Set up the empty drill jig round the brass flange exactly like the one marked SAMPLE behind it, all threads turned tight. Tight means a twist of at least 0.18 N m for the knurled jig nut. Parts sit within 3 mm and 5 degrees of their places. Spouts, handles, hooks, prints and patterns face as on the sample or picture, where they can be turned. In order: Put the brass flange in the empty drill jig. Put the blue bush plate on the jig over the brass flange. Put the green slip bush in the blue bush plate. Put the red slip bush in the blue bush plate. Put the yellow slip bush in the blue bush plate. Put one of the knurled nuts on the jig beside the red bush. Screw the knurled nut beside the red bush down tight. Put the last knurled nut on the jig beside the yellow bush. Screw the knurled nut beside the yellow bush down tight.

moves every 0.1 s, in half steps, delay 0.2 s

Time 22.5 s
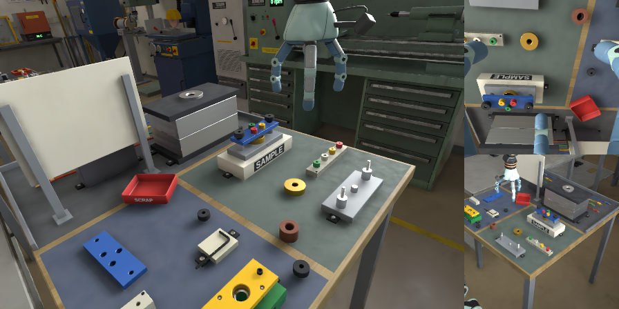C531 R532550379500600500402500480115t500434647i556532647m444532647e568476303

R498604528500564500500t500507500i490494500m510494500
R499602527502564499500t500508500i490494500m510494500
R499604527502562499500t500508500i490494500m510494500
R499600524500552500500t500509500i496498500m504498500
R500596518500530500500t500509500i496498500m504498500
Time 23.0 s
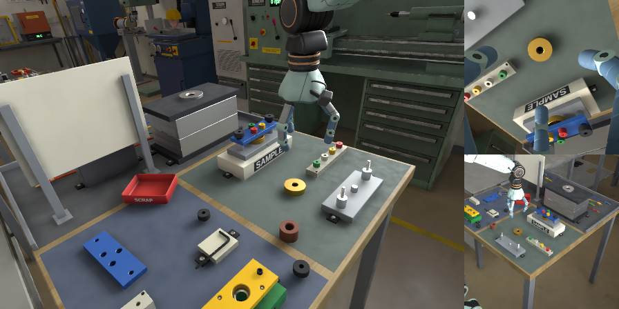C531 R531579387500600500408500540085t500444647i542524647m458524647e562482316

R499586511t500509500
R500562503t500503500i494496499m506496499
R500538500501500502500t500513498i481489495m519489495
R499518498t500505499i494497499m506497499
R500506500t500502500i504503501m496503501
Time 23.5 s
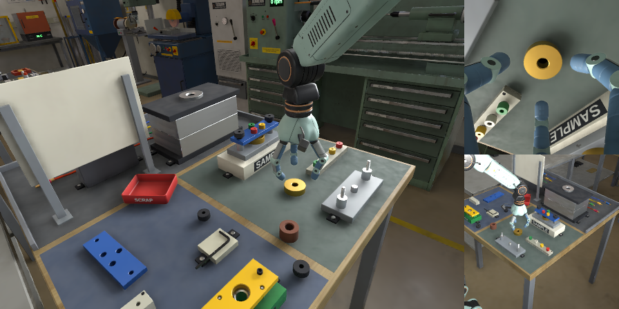C531 R531601391500600499418500557068t500455647i535520646m465520646e558488326

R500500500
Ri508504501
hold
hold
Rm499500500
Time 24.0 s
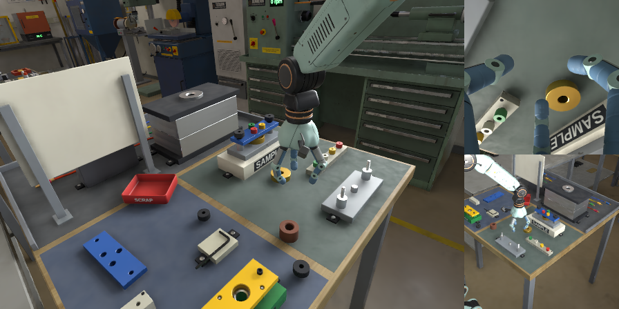C531 R531602391500600500418500557066t500458646i535521647m465521647e558488327

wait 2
R495502512500512500500
R489502525500522500500
R485502531500528500500
R483502535500532500500
R481504537500534500500
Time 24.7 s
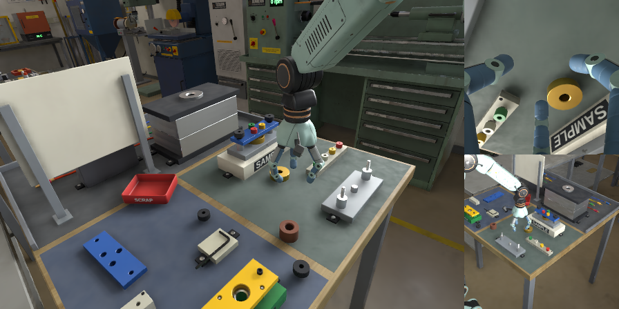C531 R530602394500600500424500566067t500458646i536521646m464521647e557491330

R483504538500534500500
R483504535501532502500
R486506533501530502500
R490516522500518500500
R495526512t500505500i496498500m505497500
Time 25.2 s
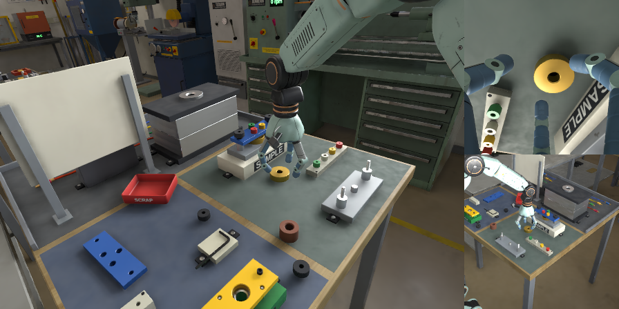C531 R525603403499600500446500584067t500458646i536521646m464521647e555496335

R497530505
R498526501t500505500i496498500
R500516500t500505500i496498500m505497500
Rt500505500i496498500m505497500
Rt500505500i496498500m505497500
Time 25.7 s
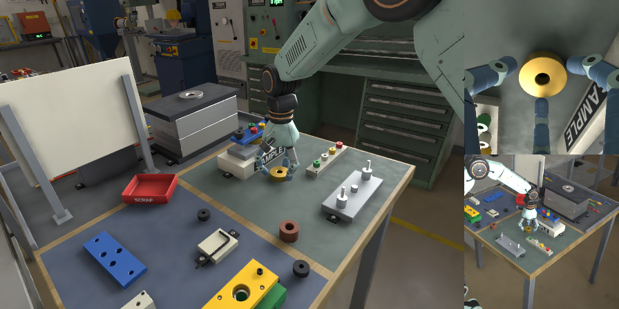C531 R524609407499600499453500588059t500463647i533519646m468518647e553500340

Rt500505500i496498500m501500500
Rt500501500i499500500m501499499
Rt500508498i489494497m512493496
Rt500516494i479488491m523487490
Rt500522491i472483486m529483485
R500498500i473484487m528484486
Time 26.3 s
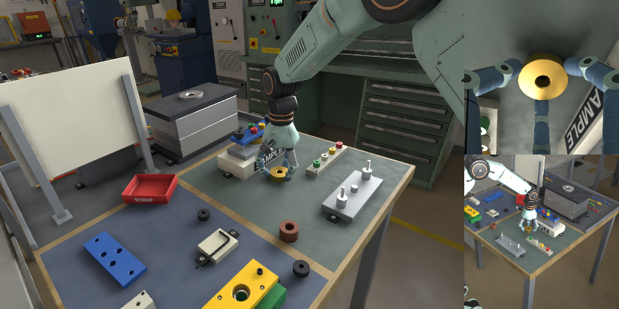C531 R524610407499600500453500588049t500469647i529517647m472516647e553501340

R502482499502504499500i473485487
R502464499502512499500
R508446494500522500500
R517434489500530500500
R531436481500534500500
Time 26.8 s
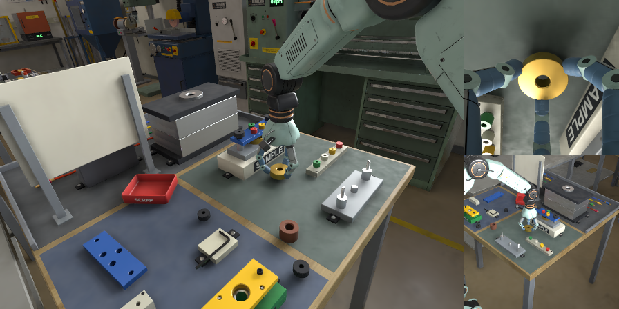C531 R524605406500600500459500591047t500469646i529516646m473516646e554497337

R543446474500536500500
R554462468499538498500
R556476464499536498500
R560486462499536498500
R561492461500536500500
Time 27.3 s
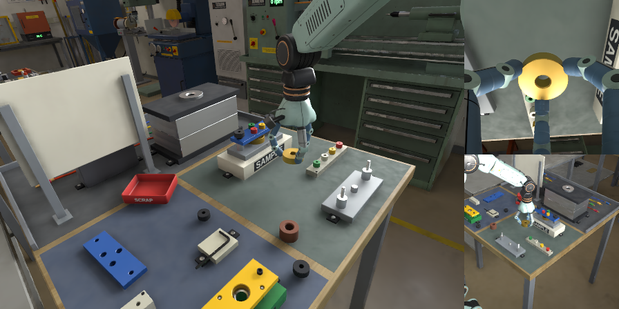C531 R535592400500600500491500600047t500470646i529516646m473516646e561487327

R563496460500536500500
R561498461499536498500
R561504461499532498500
R561512461500526500500
R560524462500514500500i472486487m526484487
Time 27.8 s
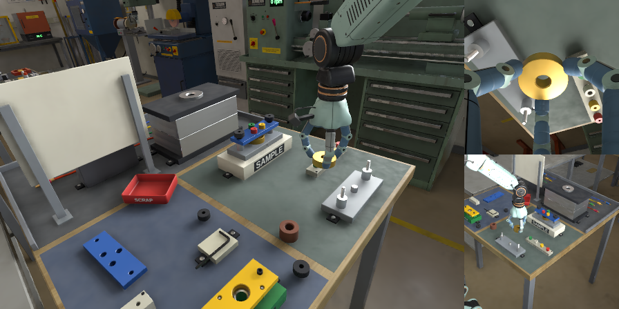C531 R550591390500600500522500598047t500470646i529516646m473516646e566482319

R553536466
R534536479
R514528491
R503516497
hold
